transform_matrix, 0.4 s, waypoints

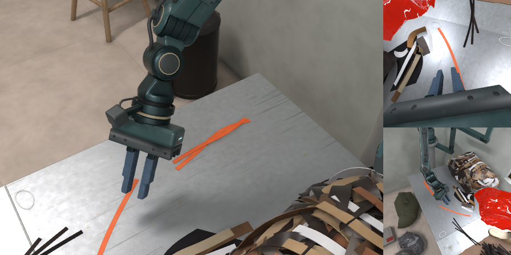R 352 481 59, -9 57 -82, 99 14 -1, 20. Camera 38 809 686, 36 -58 -73, -85 -53 0
matrix: -0.113 0.990 -0.088 0.352 0.807 0.143 0.573 0.481 0.579 -0.007 -0.815 0.059; gripper: 0.020

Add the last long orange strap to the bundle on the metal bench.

matrix: -0.225 0.960 -0.166 0.363 0.773 0.280 0.569 0.547 0.593 0.000 -0.805 0.040
